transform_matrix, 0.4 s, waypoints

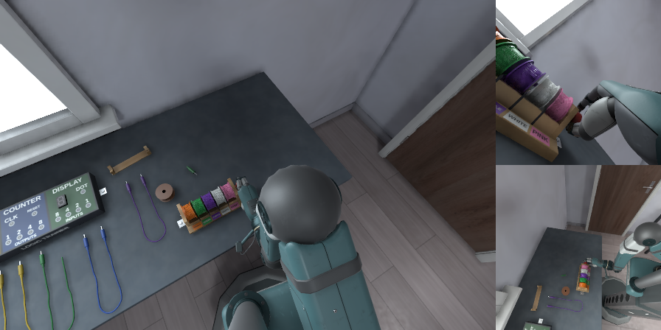R 23 500 53, -2 75 -66, -4 65 75, 11, tips 15 28 124, 15 64 125, 7 43 72. Base. Head 72 63. Camera -40 233 735, 14 43 -89, 95 -32 0
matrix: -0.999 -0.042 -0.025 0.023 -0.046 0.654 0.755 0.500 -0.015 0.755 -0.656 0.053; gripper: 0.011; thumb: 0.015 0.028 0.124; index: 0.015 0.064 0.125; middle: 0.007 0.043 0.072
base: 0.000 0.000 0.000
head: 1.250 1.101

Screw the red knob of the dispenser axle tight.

matrix: -0.992 -0.123 0.039 0.022 -0.108 0.960 0.258 0.502 -0.069 0.251 -0.965 0.054; gripper: 0.000; thumb: 0.017 0.050 0.117; index: 0.019 0.040 0.116; middle: 0.007 0.044 0.067
base: 0.000 0.000 -0.001
head: 1.249 1.101
